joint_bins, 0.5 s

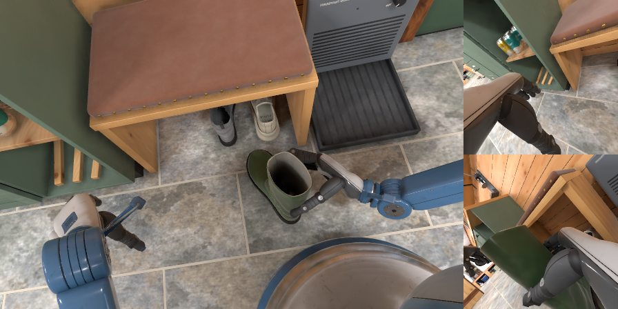R joints -26 43 -39 94 51 48 55, 404 -230 280, 57 81 -11, 82 -56 13, 127, tips 21 -5 178, 29 145 178, 4 140 178, -19 139 173, -40 140 150. L joints 17 20 -33 114 5 -87 37, 664 110 418, 0 -1 -100, -100 0 0, 136, tips 21 15 175, 30 -148 177, 6 -149 178, -18 -150 173, -40 -147 146. Torso joints 24. Camera 284 -26 1112, 34 -21 -92, -79 -60 -15

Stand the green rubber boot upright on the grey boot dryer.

83 137 139 135 140 170 120 210 128 128 128 128 128 128 128 128 128 128 128 128 128 128 128 128 128 128 128 128 128 128 255 128 128 128 128 128 128 128 128 128 128 128 128 128 128 128 128
